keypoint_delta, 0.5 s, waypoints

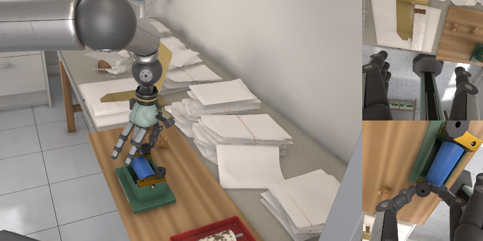R -60 614 838, 0 100 -1, -61 -1 -79, 23, tips 0 -21 145, 23 99 133, 0 20 146, -23 101 131. L -217 406 1177, 0 100 0, 48 0 -88, 126, tips 0 76 145, 23 -74 147, 0 -74 147, -23 -74 147. Base. Camera 726, 3 53 85, 100 -6 0

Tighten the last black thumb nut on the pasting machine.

R500499501503500462499502538t500510497i500491507m500483494r500487509 L500500500 B500500500
